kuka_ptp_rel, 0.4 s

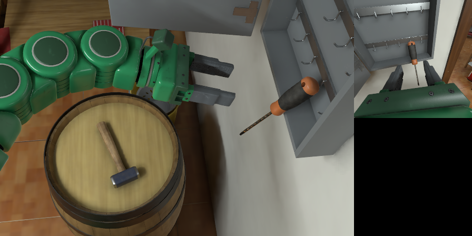R joints -17 -1 -7 22 -61 24 -101, 587 -63 750, 56 -80 -22, -81 -59 8, 54. Camera 219 -220 1307, 41 28 -87, 62 -78 4

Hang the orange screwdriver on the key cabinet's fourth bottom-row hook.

END
